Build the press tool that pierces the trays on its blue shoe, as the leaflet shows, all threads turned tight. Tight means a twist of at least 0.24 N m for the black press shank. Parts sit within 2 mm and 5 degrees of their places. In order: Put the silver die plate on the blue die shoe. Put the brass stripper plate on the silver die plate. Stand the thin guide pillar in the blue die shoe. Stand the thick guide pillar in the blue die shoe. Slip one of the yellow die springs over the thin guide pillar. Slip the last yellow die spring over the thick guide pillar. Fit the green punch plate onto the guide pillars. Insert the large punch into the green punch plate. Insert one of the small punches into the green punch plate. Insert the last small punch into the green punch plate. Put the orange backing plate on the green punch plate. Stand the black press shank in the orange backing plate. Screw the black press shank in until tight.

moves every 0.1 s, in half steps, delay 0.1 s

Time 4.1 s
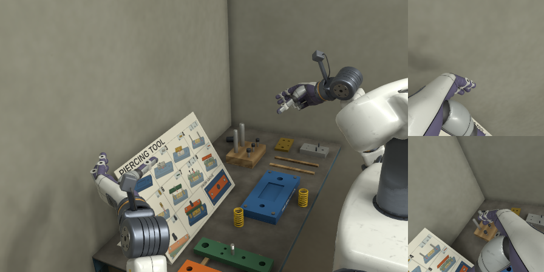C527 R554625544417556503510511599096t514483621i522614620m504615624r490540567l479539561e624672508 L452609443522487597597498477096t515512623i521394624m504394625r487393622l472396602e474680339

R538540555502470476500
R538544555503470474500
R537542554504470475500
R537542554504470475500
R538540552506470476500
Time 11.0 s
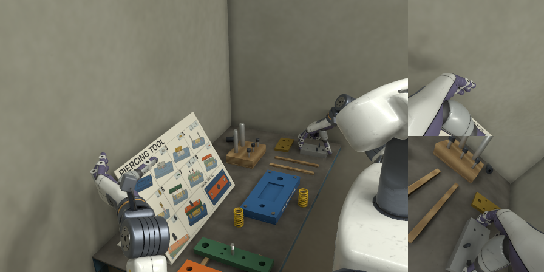C527 R600699603500600500414500551096t515491624i524602624m506603625r490540564l479539558e629656514 L452609443522487597597498477096t515512623i521394624m504394625r487393622l472396602e474680339

Rr500500497l501501497
Rm499482501r500500497l501501497
Ri498477503r500500497
Rr500500497l500500498
hold
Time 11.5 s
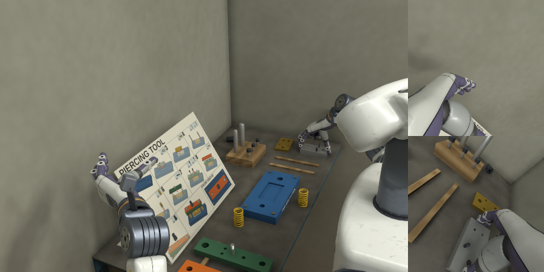C527 R600699603500600500414500551096t515491624i524602624m506603625r490540560l479540554e629656514 L452609443522487597597498477096t515512623i521394624m504394625r487393622l472396602e474680339

Rm500482500r500501497l500500498
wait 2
R500500500r499501498l500501499
R500498500
R500496500
R500492500t501537503r500502499l500501499
R500486500
